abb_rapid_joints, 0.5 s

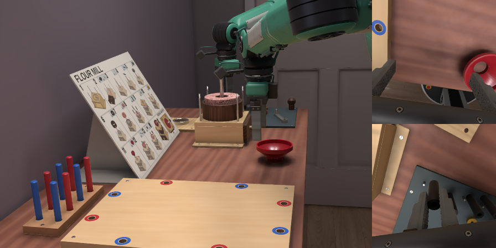R joints 91 46 -103 102 -92 77 -156, 584 -238 911, 0 0 -100, 53 -85 0, 16. L joints 99 59 -112 130 -96 76 -109, 428 248 926, 0 0 -100, -1 -100 0, 110. Torso joints 640. Base. Camera 317 1379 1253, 24 -93 -26, -97 -24 -6
T_ROB_R: MoveAbsJ [91.3,46.3,-103.5,102.1,-92.0,77.4,-156.3], vmax, fine, tool0;
T_ROB_R: g_MoveTo 16.3;
T_ROB_L: MoveAbsJ [98.8,58.7,-111.9,130.4,-95.9,76.1,-109.1], vmax, fine, tool0;
T_ROB_L: g_MoveTo 110.0;
Set_torso [639.5];
Set_base [0.0,0.0,0.0];

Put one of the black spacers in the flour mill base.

T_ROB_R: MoveAbsJ [98.7,40.6,-98.3,100.2,-84.1,86.2,-153.2], vmax, fine, tool0;
T_ROB_R: g_MoveTo 0.0;
T_ROB_L: MoveAbsJ [99.0,58.7,-111.8,130.3,-95.7,76.2,-109.2], vmax, fine, tool0;
Set_torso [637.7];
Set_base [0.1,0.0,0.0];
